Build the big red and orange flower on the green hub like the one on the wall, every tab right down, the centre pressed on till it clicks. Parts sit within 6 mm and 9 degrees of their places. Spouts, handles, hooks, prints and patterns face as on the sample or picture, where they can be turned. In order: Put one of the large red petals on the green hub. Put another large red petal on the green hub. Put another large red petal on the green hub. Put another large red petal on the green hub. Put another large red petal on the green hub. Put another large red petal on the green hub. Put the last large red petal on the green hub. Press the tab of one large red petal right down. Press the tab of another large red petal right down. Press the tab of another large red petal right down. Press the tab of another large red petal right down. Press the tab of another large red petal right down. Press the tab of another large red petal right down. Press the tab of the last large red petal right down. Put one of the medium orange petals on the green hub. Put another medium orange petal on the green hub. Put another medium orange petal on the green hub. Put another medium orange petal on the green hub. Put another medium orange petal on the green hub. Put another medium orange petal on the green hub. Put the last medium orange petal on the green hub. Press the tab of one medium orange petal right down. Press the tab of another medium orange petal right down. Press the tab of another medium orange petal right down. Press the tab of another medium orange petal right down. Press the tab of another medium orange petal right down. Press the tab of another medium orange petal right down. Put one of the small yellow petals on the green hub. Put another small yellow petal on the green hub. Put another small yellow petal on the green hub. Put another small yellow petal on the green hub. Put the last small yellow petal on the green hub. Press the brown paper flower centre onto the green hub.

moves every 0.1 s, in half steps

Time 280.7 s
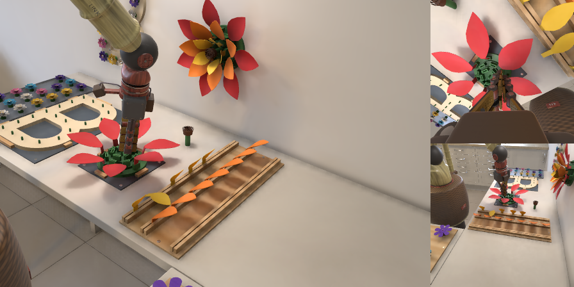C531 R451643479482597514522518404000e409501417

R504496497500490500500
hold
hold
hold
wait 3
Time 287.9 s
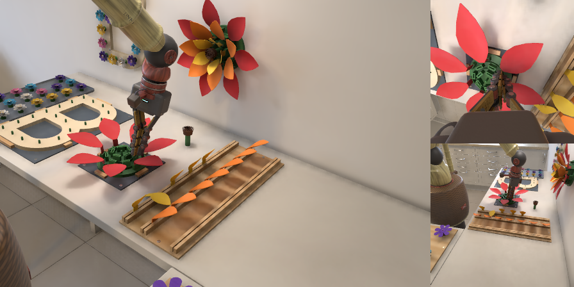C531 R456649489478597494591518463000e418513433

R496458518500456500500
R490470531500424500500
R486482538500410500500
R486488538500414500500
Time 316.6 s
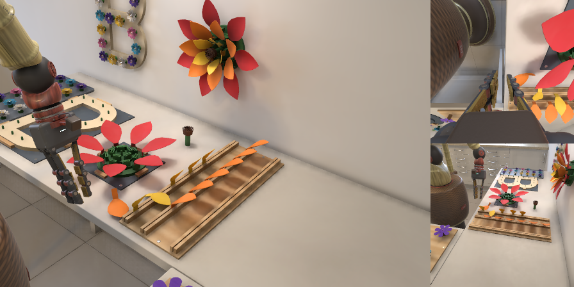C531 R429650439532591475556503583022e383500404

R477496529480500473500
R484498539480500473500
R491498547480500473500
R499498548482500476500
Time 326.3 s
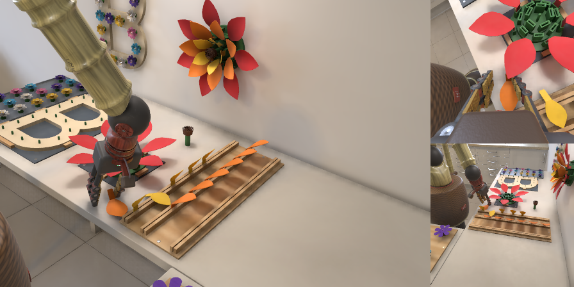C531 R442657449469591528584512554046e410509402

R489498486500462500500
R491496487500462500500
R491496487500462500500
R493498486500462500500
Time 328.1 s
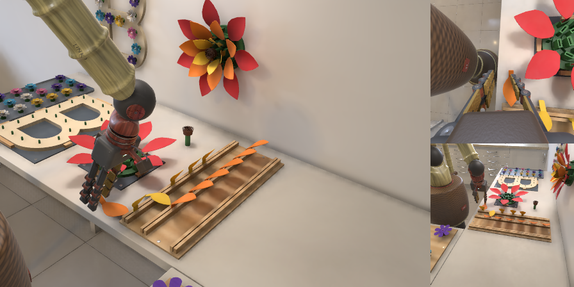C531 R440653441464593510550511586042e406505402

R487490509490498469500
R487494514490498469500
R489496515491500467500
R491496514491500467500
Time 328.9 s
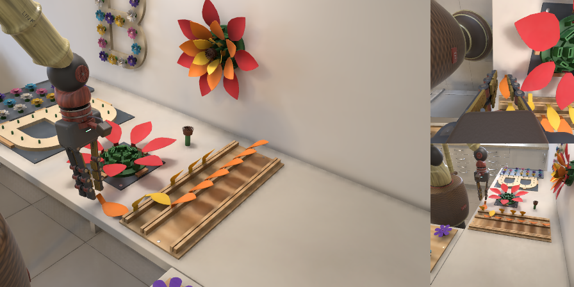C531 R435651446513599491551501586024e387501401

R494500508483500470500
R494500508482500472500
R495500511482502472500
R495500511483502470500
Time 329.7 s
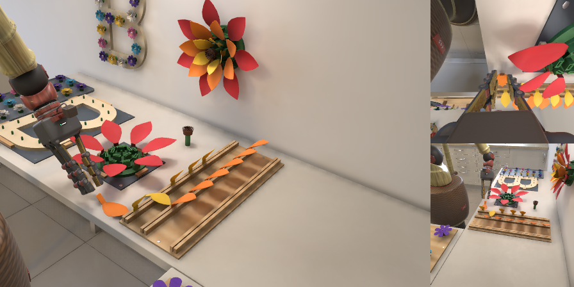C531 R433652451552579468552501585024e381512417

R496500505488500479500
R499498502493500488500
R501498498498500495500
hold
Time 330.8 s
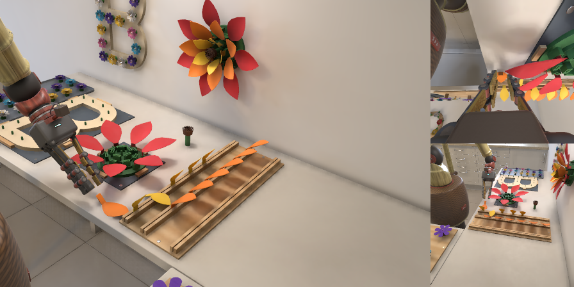C531 R432652453562569462552500585024e380516423

R505502489502498501500
R513506482
R517510479502500501500
R518514482504500502500
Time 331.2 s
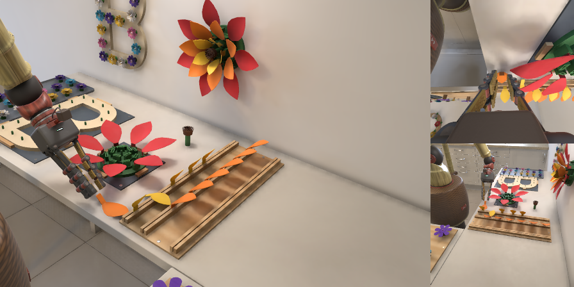C531 R434654451562570463551500586024e381517422

R515512487
R510510489
R505504494
R502500496
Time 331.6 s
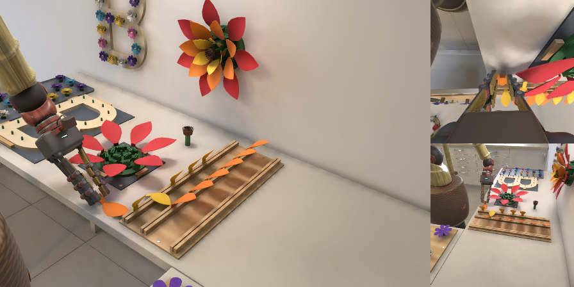C531 R437657448561571464551499586024e382518422

R501498498
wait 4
R500498496500500500487
hold
hold
R501498498
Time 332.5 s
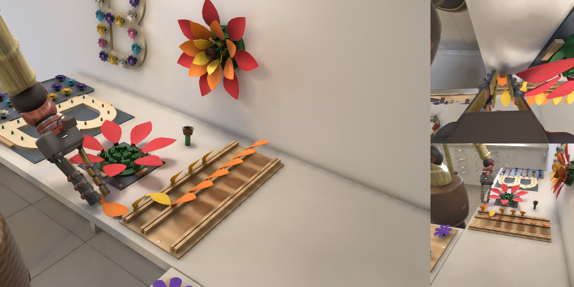C531 R437657448561571464551499586023e382518422

hold
hold
hold
hold
hold
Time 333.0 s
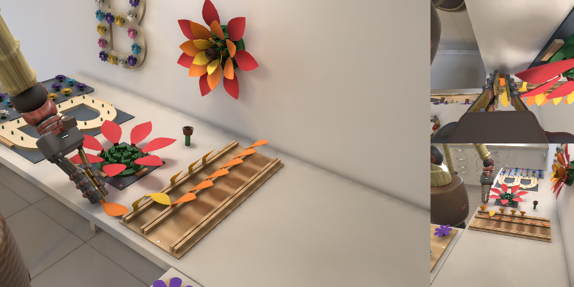C531 R437657448561571464551499586012e383518423

hold
R495476497
R494452495501500503500
R500434482506502507500
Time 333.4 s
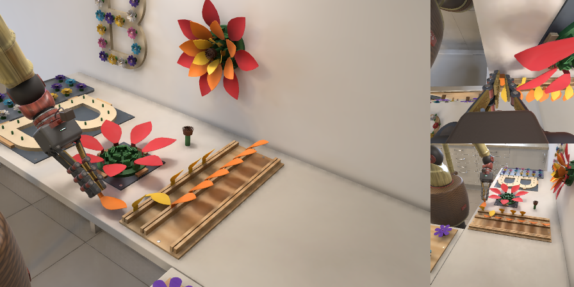C531 R437651448560572465551499586012e381514419

R506426468509504513500e492450414
R515426459511506519500e487452401
R522430453512508521500
R529436452516510523500
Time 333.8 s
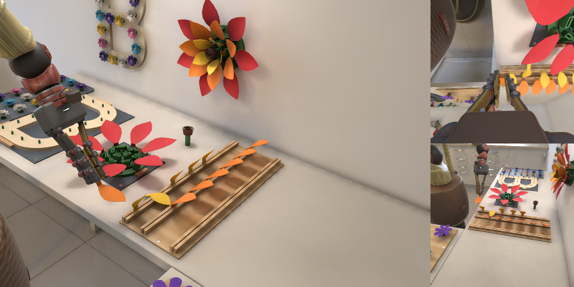C531 R440636439547583470555499583011e379503397

R535444455517510526500
R540454457518510528500
R545466461518510526500
R549478466519510525500
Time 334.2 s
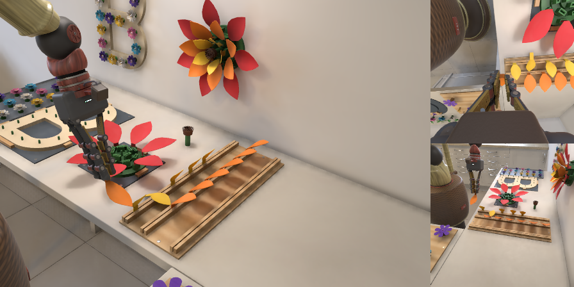C531 R449627430526595481562499579011e376496386

R550486469521510525500
R554490470521510525500
R556494471522508524500
R553496472522508524500
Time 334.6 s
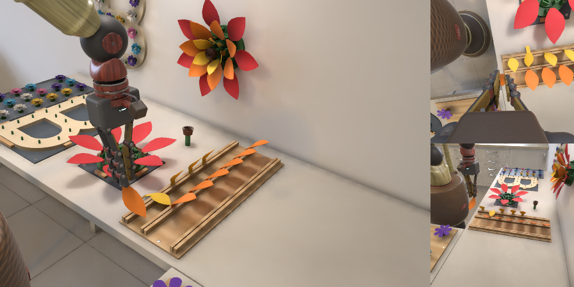C531 R459626425508600494567499574011e382493388

R552496474522508524500
R554498475523508522500
R554498475523510522500
R552498474523510522500
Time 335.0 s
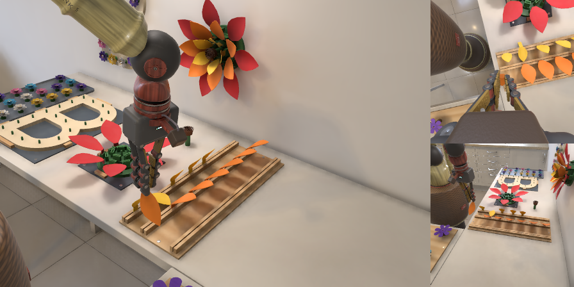C531 R473626420488598515573499568011e398495390

R552498474525510523500
R551498476525510521500
R553498477525508521500
R551498476525508521500
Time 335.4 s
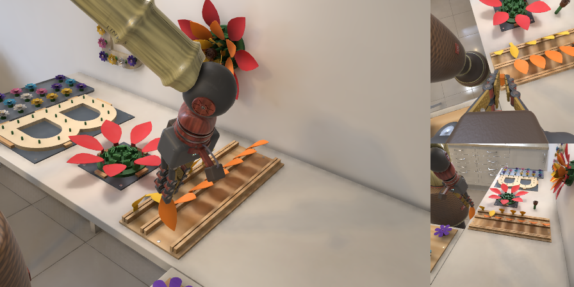C531 R485626415473590535578499563011e417501386

R551498477528510520500
R552496478528510520500
R552498478526510519500
R553500481527510517500
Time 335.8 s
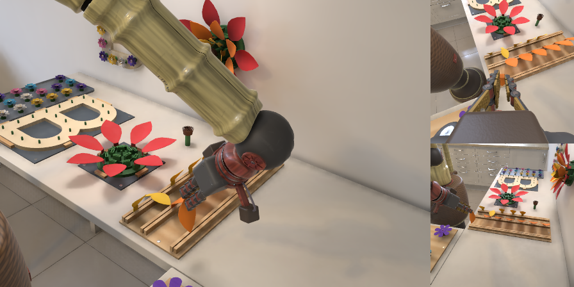C531 R498626410464575555583498556011e435511379

R552502485529510518500
R554506488529510518500
R558512490529510518500
R563518494532510517500
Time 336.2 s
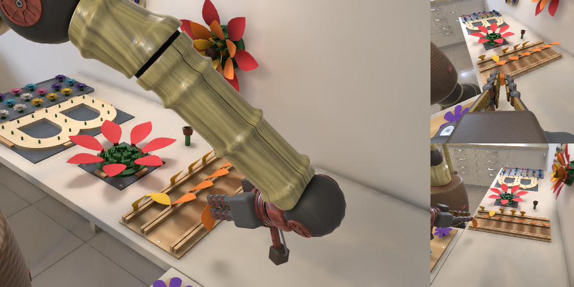C531 R511628406459556572587498550011e452526371

R564526500530510516500
R566536509528510516500
R564542515527510513500
R557546516523508511500
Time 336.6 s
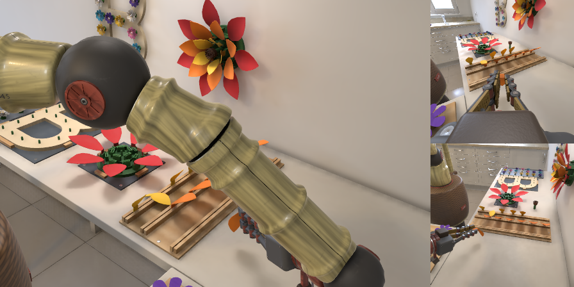C531 R527636407459534584590498544011e468550365

R544546514518508509500
R522542510511506505500
R504534506
R496518505
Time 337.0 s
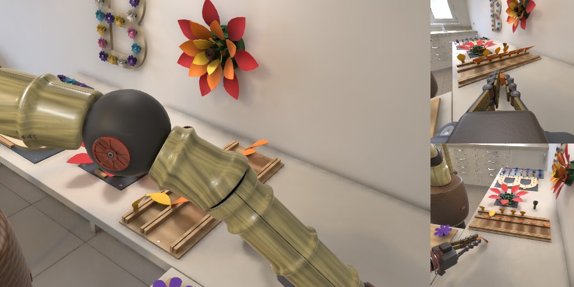C531 R532645408460527588591498542012e474565364

hold
R496502503500500500500
hold
hold
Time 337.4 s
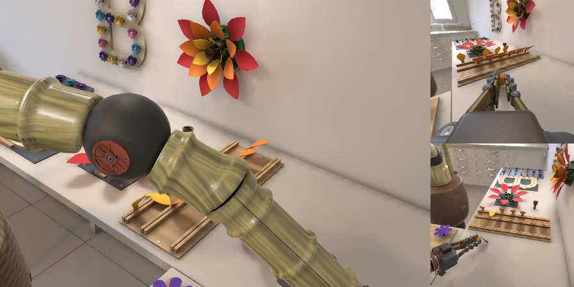C531 R532646408460526588591498542012e474567364

R496498505
hold
hold
hold
R495498502499500502520
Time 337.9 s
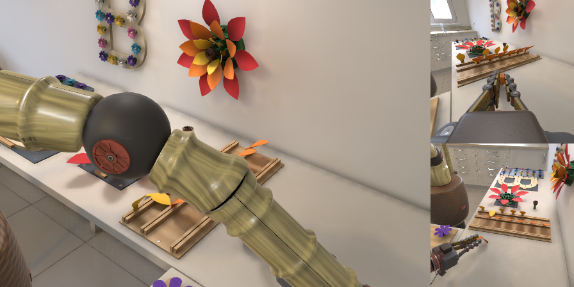C531 R532646409460526588591498542011e474566364

hold
hold
hold
hold
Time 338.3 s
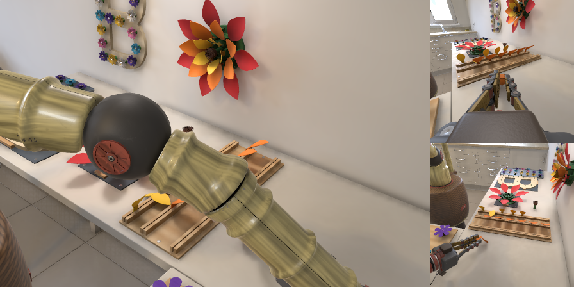C531 R532646409460526588591499542015e474567364

hold
hold
hold
hold
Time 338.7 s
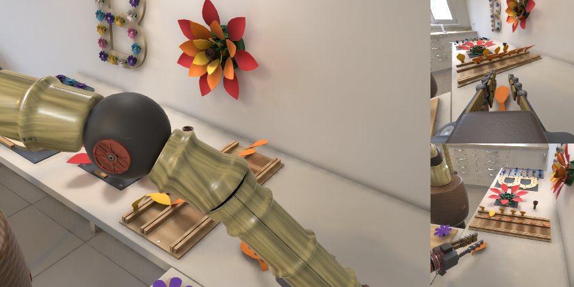C531 R532646409460526588591499542031e474566364

hold
hold
hold
R496494503
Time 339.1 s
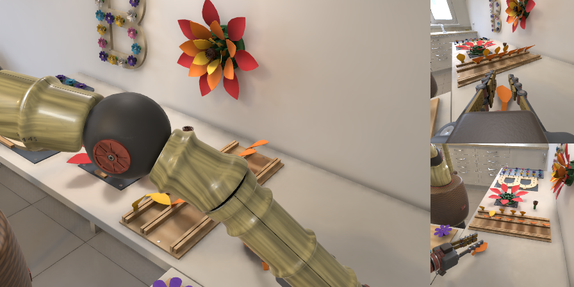C531 R532646409460526588591499542031e474566364

hold
R495496502
hold
hold
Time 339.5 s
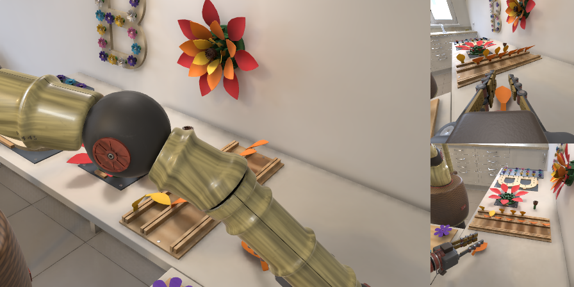C531 R531646409460526588591499542031e474566364

hold
hold
hold
hold
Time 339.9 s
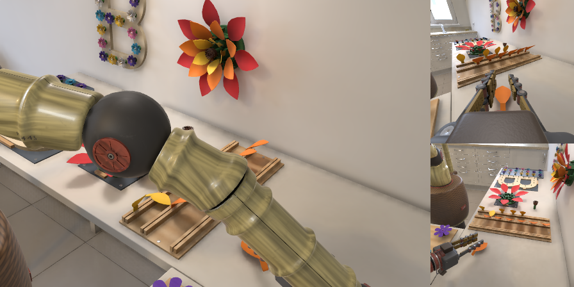C531 R531646409460526588591499542031e474566364

hold
hold
hold
R497486501495500496526
R495478502488500492500
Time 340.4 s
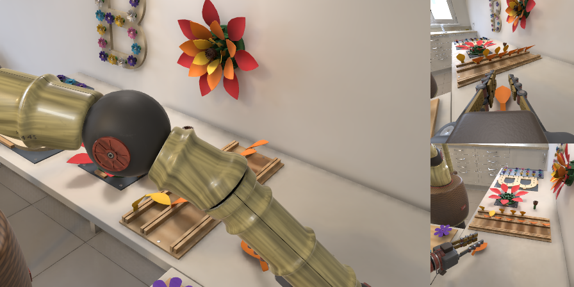C531 R531645409460528588591499542031e474565364

R493478506480498491500
R492486507472498489500
R496492509469498485500
R497494507467498485500
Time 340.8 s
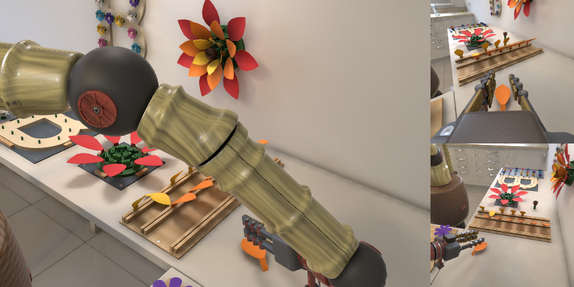C531 R530643411463546580590498543038e469552368

R495496506467498486500
R493496506467498485500
R493498506467498485500
R495496506467498485500
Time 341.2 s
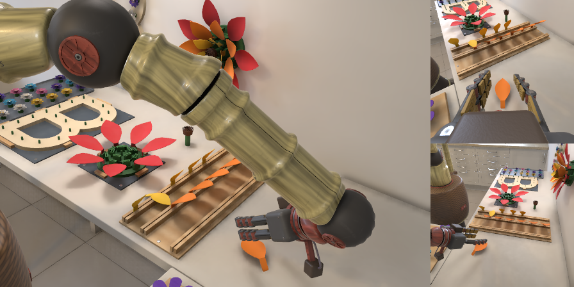C531 R530643412468568566590499544057e463539375

R495498506467498485500
R494498508467500485500
R494496508467500485500
R495496506467498485500
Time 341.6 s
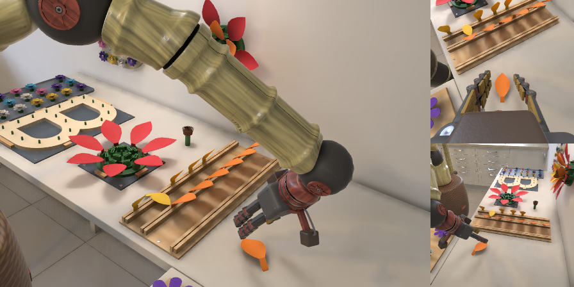C531 R529644414477585547589500545057e455529382

R495496506467498485500
R495496506467498485500
R495496506467498485500
R494496508469498485500
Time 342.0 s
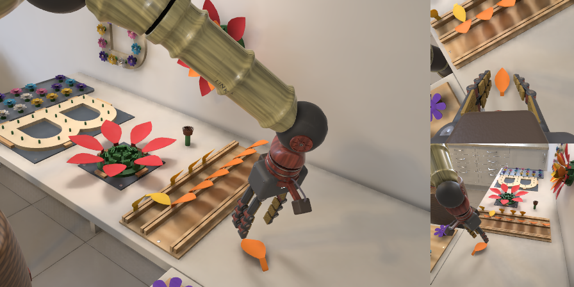C531 R529644415485595527589500546057e448521390

R494496508469498485500
R495496506467500485500
R494496508467500485500
R492498507467498485500
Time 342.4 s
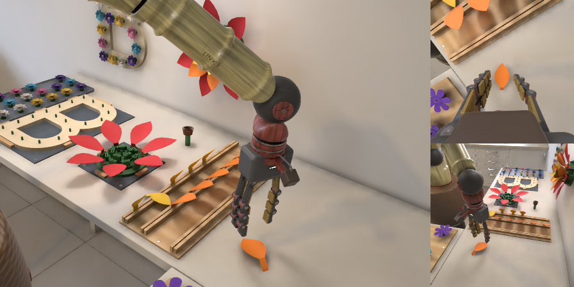C531 R528644416496600504589501546057e443517398

R494500508467498485500
R494500508470498484500
R494500508470498484500
R493500506467500485500
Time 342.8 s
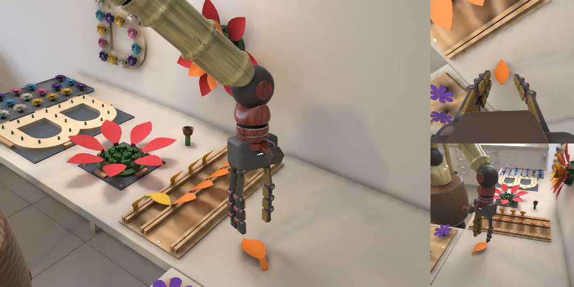C531 R527644418510597478588502548057e438517405

R493504506467500485500
R494504508470498484500
R495504506470498484500
R494504504470498484500
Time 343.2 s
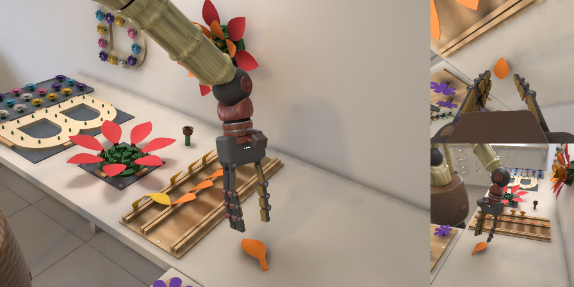C531 R526646420521587456588503548057e437521414

R496506503474500485500
R498508499477500489500
R500508496484500492500
R500512491489500495500
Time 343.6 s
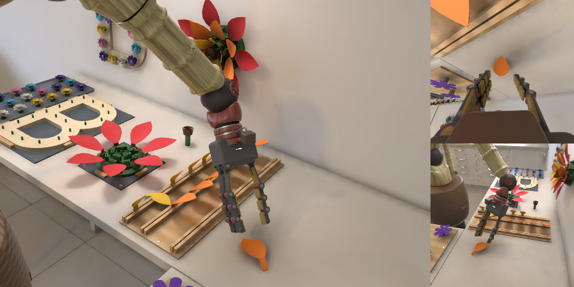C531 R527648420528576442588503548057e438526420

hold
R497502496
hold
R498498499e500512500
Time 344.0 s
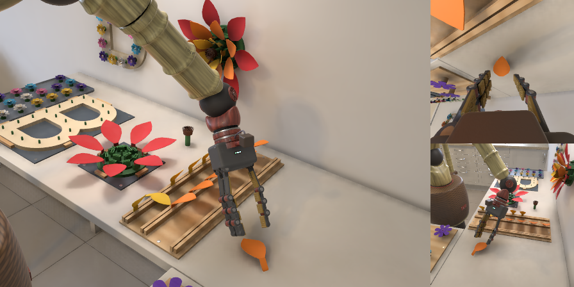C531 R527649419529575440588504548057e438527421

Re503512504
hold
hold
hold
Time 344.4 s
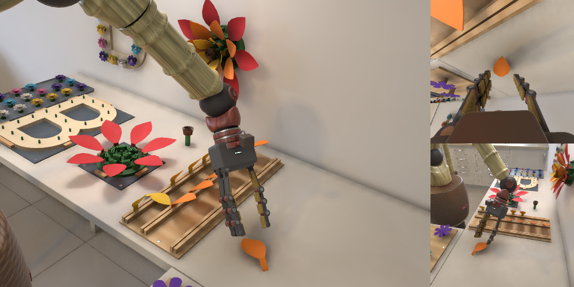C531 R527649419529575440588504548057e438528421

hold
hold
R499498497
hold
hold
R498496499
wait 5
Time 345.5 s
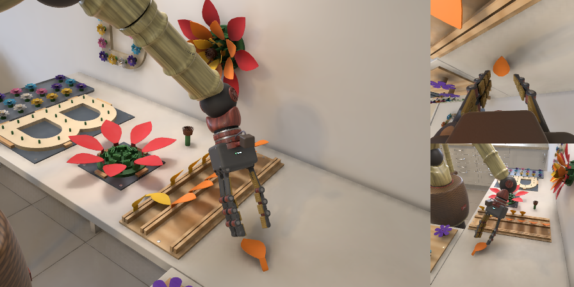C531 R527649419529575440588504548057e438528420

R498510495497502496500
R498524490494504495500
R501528483
R508524479
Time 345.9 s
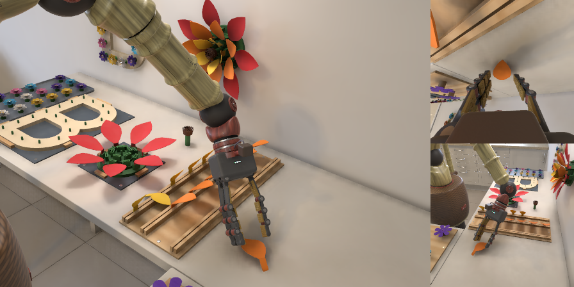C531 R528655416530572438589503546057e440532422

R508518479
R504516482
R502506490
R500500496
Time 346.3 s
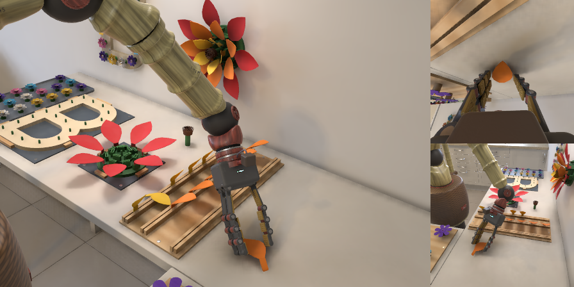C531 R529658414530572438589503546058e442534421

hold
hold
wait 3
R499500497499500497479
hold
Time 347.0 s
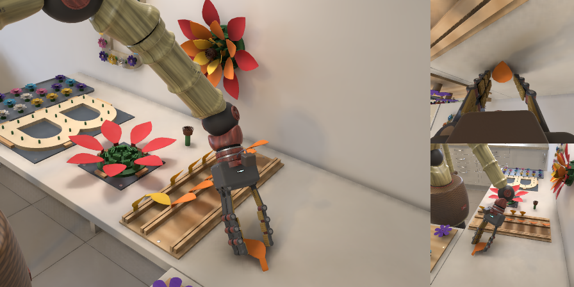C531 R529658414530572437589503546058e442534421

hold
hold
hold
hold
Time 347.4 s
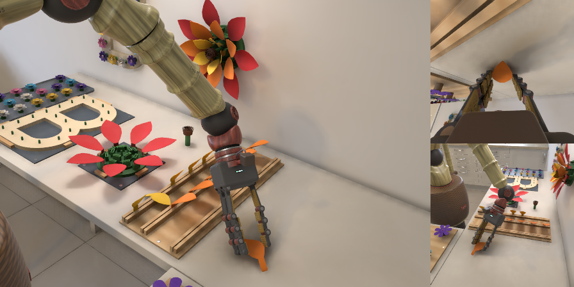C531 R528657414530572437589503545049e442534421

hold
hold
hold
hold
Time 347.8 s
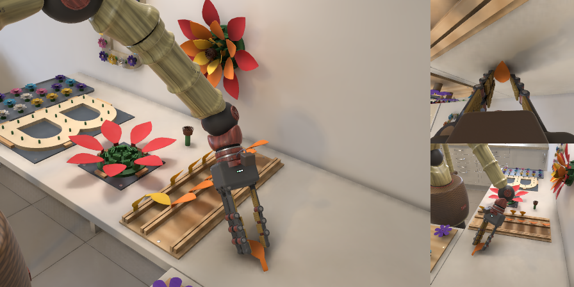C531 R529657414530572437589503546039e442534421

hold
hold
R498482499503500499500
R493460506504500500500
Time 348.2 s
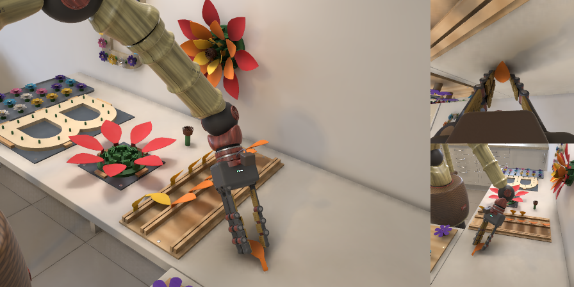C531 R529657414530572437589503546038e442534421

R473442525508502502500
R449438547513506506500
R438436561516508508500
R433440566518510509500
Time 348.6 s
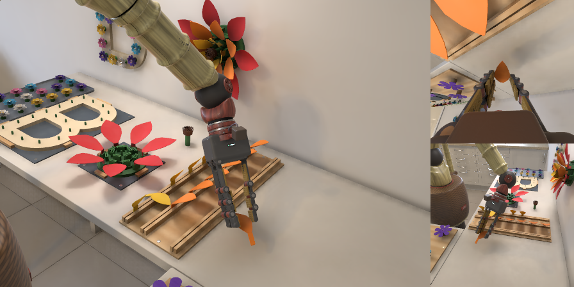C531 R520644422525578443590502543037e433523420

R432444569521510508500
R431448571521510508500
R428456572522510510500
R426464573522510510500
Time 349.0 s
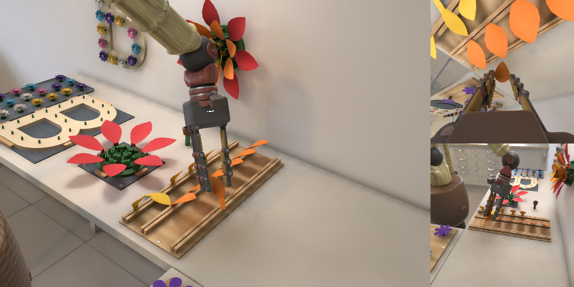C531 R505634438518587454593501537037e423513419

R424474577523510508500
R421484578524510509500
R421490578524512509500
R423496579525512508500
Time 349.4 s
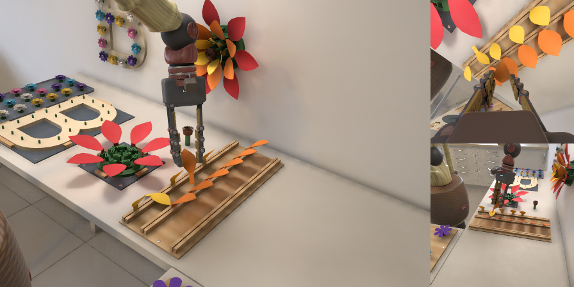C531 R489630455510594468595500530037e415507419

R422498580525510508500
R420498580525510508500
R421498578526510506500
R423498579526510506500
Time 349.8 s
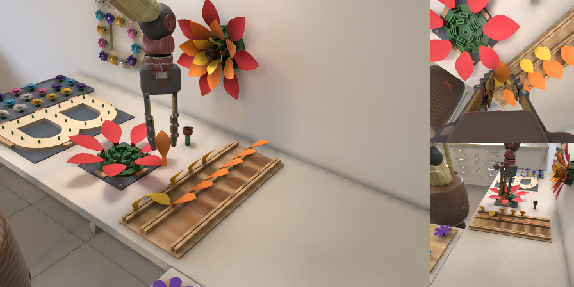C531 R472630472505599485597498522037e407504419

R421498578526510506500
R423498579526510506500
R424498577524510505500
R427496574524510505500
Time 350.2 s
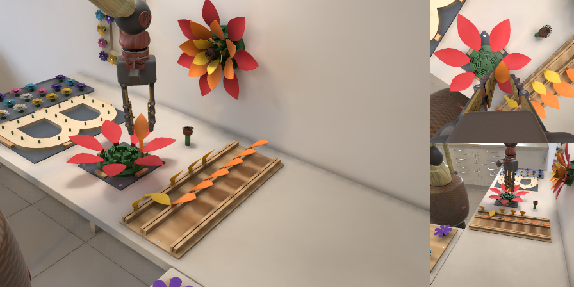C531 R456630490502600503599497515037e401503419

R434496564522510504500
R447498552519508502500
R464508534513504502500
R480518519508502502500
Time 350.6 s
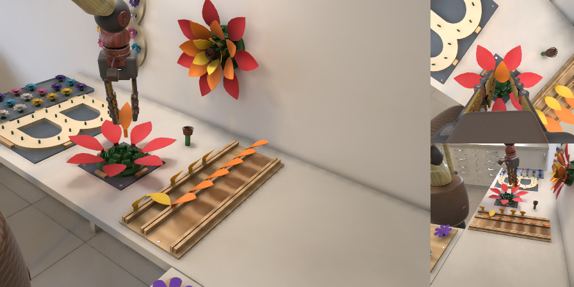C531 R444631502502599515600497509037e396502419

R490514506
R497504501
hold
hold
hold
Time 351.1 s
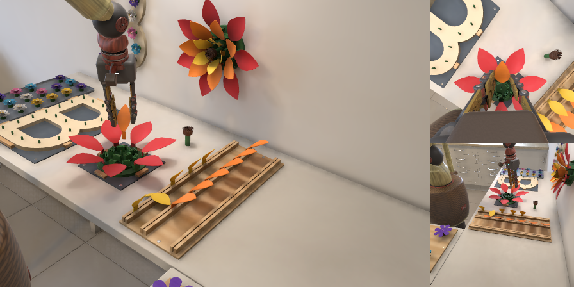C531 R443633503501599517600497508037e396503420

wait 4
R500496496
R503496495
hold
R499496497
